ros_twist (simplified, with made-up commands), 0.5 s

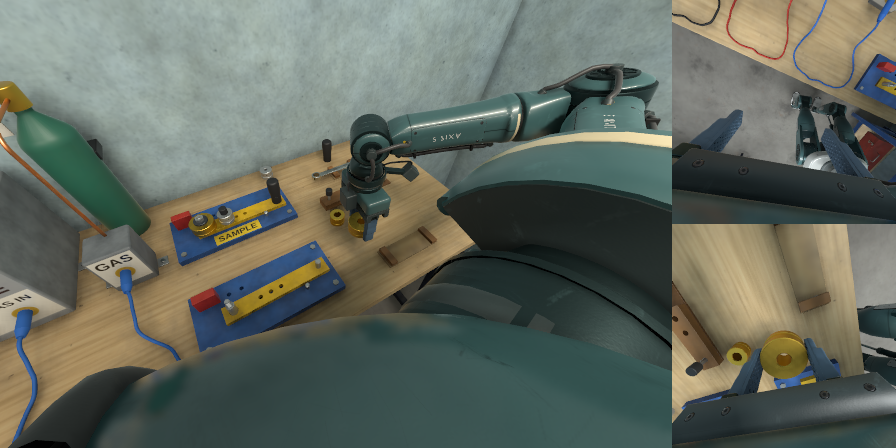R 326 -330 77, 0 -1 -100, -96 29 0, 56. L 259 326 326, 0 0 -100, 0 -100 0, 110. Base. Head -41 50. Camera 88 -51 512, 49 -42 -77, -66 -76 0

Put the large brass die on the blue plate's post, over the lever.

right_twist: {linear: {x: 0.027, y: 0.241, z: 0.016}, angular: {x: 0.00, y: 0.00, z: -0.12}}
right_gripper: {position: 0.046}
left_twist: {linear: {x: 0.000, y: 0.000, z: 0.000}, angular: {x: 0.00, y: 0.00, z: 0.00}}
left_gripper: {position: 0.110}
cmd_vel: {linear: {x: 0.000, y: 0.000}, angular: {z: 0.000}}
head: {pan: 0.00, tilt: 0.00}
